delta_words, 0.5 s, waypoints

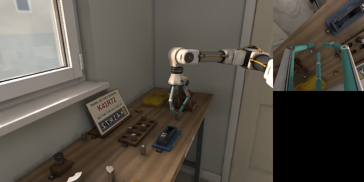R 195 420 896, -1 100 -3, -99 -1 14, 35, tips 0 -23 199, 21 12 199, -21 12 199. Base. Camera 499, -1 32 95, 100 4 0

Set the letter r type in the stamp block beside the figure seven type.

R right 19 down 16 away 40 tipaway 1 cw 14 tipright 1 close 1t500500500i500500500m500500500 B500500500
